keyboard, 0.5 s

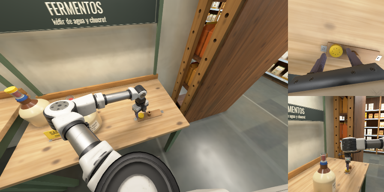R -23 623 422, 0 100 0, 74 0 67, 65. Base. Camera 669, 0 72 70, 100 0 0

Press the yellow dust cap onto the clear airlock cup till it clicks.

> a1 f18 x30
